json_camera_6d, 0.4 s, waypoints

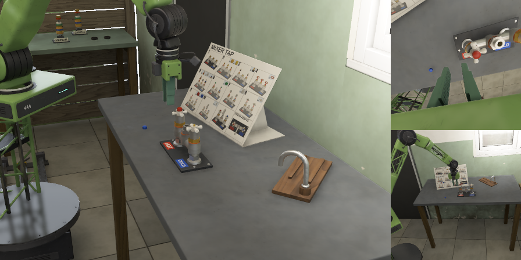R -79 -79 1410, 0 92 40, 35 37 -86, 25. Base. Camera 616, 0 -92 -40
{"arm": {"position": [-0.079, -0.079, 1.410], "rotation": [0.936, -0.141, 0.322, 0.351, 0.371, -0.860], "gripper": 0.025}, "base": [0.000, 0.000, 0.000]}

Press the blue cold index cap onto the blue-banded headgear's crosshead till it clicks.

{"arm": {"position": [-0.158, -0.060, 1.516], "rotation": [0.936, -0.140, 0.322, 0.351, 0.373, -0.859], "gripper": 0.025}, "base": [0.000, 0.000, 0.000]}
